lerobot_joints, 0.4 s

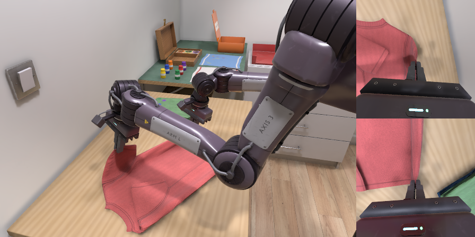R joints 25 -5 -31 67 -35 -79 -27, 533 35 44, 17 6 -98, 98 4 18, 3. L joints 14 8 14 89 -29 -89 107, 555 347 107, 23 12 -96, 97 4 24, 3. Torso joints 830. Base. Camera -60 641 595, 64 -58 -51, -67 -74 -1
{"right_j1.pos": 25.4, "right_j2.pos": -5.1, "right_j3.pos": -31.0, "right_j4.pos": 66.9, "right_j5.pos": -34.8, "right_j6.pos": -78.8, "right_j7.pos": -26.6, "right_grip.pos": 3, "left_j1.pos": 13.7, "left_j2.pos": 7.6, "left_j3.pos": 13.7, "left_j4.pos": 89.1, "left_j5.pos": -28.8, "left_j6.pos": -88.9, "left_j7.pos": 107.3, "left_grip.pos": 3, "t1.pos": 830.2, "forward.pos": 0.0, "left.pos": 0.0, "turn_left.pos": 0.0}

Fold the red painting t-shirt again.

{"right_j1.pos": 22.8, "right_j2.pos": -1.6, "right_j3.pos": -35.2, "right_j4.pos": 73.4, "right_j5.pos": -33.3, "right_j6.pos": -77.7, "right_j7.pos": -24.5, "right_grip.pos": 0, "left_j1.pos": 5.7, "left_j2.pos": 3.2, "left_j3.pos": 18.4, "left_j4.pos": 103.3, "left_j5.pos": -30.5, "left_j6.pos": -90.3, "left_j7.pos": 105.4, "left_grip.pos": 2, "t1.pos": 830.2, "forward.pos": 0.0, "left.pos": 0.0, "turn_left.pos": 0.0}
